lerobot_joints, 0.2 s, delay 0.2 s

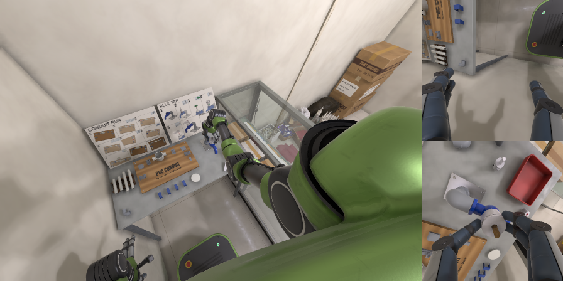R joints 15 30 58 24 -68 127, 649 -348 137, -14 -9 -99, -82 -54 17, 33, tips 0 -26 145, 12 24 147, -12 24 147. L joints 0 -41 138 0 -112 0, 243 220 194, 43 0 -90, -90 0 -43, 126, tips 0 75 145, 12 -74 147, -12 -74 147. Torso joints 836. Camera 97 -37 983, 52 -29 -80, -48 -88 0
{"right_j1.pos": 14.9, "right_j2.pos": 30.0, "right_j3.pos": 57.6, "right_j4.pos": 23.9, "right_j5.pos": -68.2, "right_j6.pos": 126.7, "right_grip.pos": 27, "right_thumb_x.pos": 0.0, "right_thumb_y.pos": -26.5, "right_thumb_z.pos": 145.4, "right_index_x.pos": 11.5, "right_index_y.pos": 23.9, "right_index_z.pos": 146.6, "right_middle_x.pos": -11.5, "right_middle_y.pos": 24.3, "right_middle_z.pos": 146.8, "left_j1.pos": -0.3, "left_j2.pos": -40.8, "left_j3.pos": 138.2, "left_j4.pos": -0.1, "left_j5.pos": -111.7, "left_j6.pos": 0.3, "left_grip.pos": 100, "left_thumb_x.pos": 0.0, "left_thumb_y.pos": 75.2, "left_thumb_z.pos": 145.4, "left_index_x.pos": 11.5, "left_index_y.pos": -74.1, "left_index_z.pos": 146.5, "left_middle_x.pos": -11.5, "left_middle_y.pos": -74.1, "left_middle_z.pos": 146.5, "t1.pos": 836.1}

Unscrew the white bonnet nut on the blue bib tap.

{"right_j1.pos": 15.0, "right_j2.pos": 30.2, "right_j3.pos": 57.3, "right_j4.pos": 25.1, "right_j5.pos": -69.9, "right_j6.pos": 122.7, "right_grip.pos": 14, "right_thumb_x.pos": 0.0, "right_thumb_y.pos": 3.8, "right_thumb_z.pos": 131.6, "right_index_x.pos": 11.5, "right_index_y.pos": 1.4, "right_index_z.pos": 138.6, "right_middle_x.pos": -11.5, "right_middle_y.pos": 0.8, "right_middle_z.pos": 137.7, "left_j1.pos": -0.3, "left_j2.pos": -40.9, "left_j3.pos": 138.2, "left_j4.pos": -0.1, "left_j5.pos": -111.6, "left_j6.pos": 0.3, "left_grip.pos": 100, "left_thumb_x.pos": 0.0, "left_thumb_y.pos": 75.2, "left_thumb_z.pos": 145.4, "left_index_x.pos": 11.5, "left_index_y.pos": -74.1, "left_index_z.pos": 146.5, "left_middle_x.pos": -11.5, "left_middle_y.pos": -74.1, "left_middle_z.pos": 146.5, "t1.pos": 836.1}
